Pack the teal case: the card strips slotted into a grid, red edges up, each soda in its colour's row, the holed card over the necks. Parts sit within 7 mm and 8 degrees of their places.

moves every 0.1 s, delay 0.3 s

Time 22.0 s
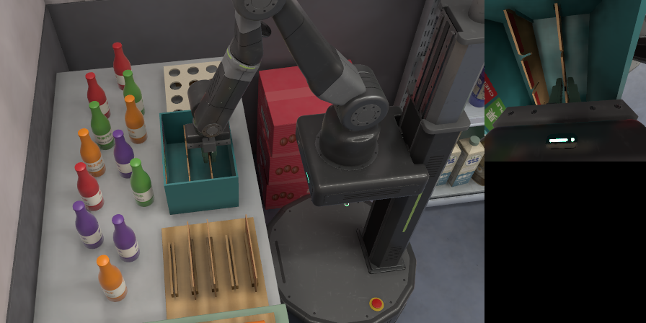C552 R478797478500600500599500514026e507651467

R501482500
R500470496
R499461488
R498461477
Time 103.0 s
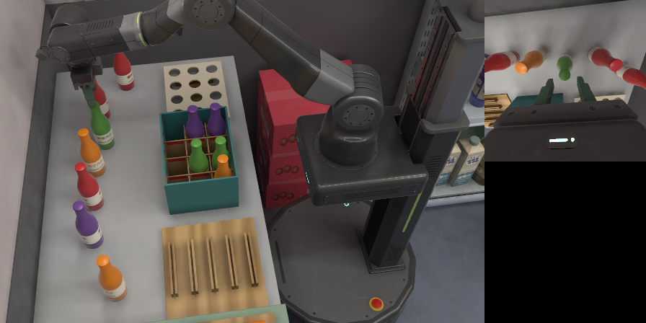C552 R401765505500600500486500599046e485671484

R501507499
R501516498499500500500
R501521498
R501520499
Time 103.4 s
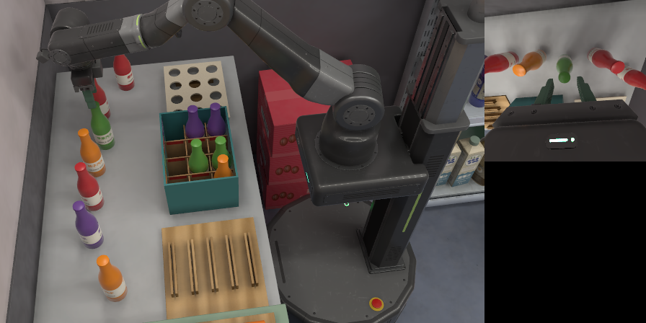C552 R401767505500600500486500599046e484672484

R501516499
R501512499
R501506500
hold
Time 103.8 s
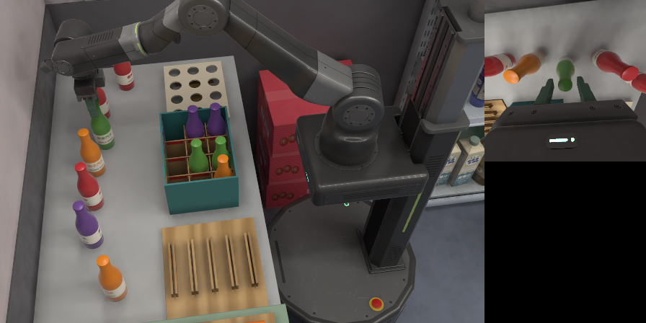C552 R401776504500600499486501599046e482675484

hold
R501498499500500500460
R501499499500500500460
R501499500500500500460
R501499500500500500462
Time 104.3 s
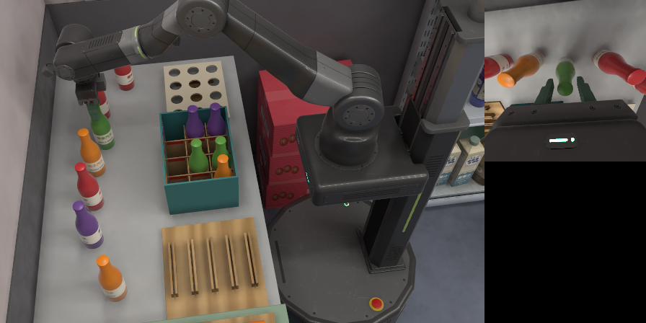C552 R401778504500600499486501599046e481676484

hold
hold
R501497500
R502486500
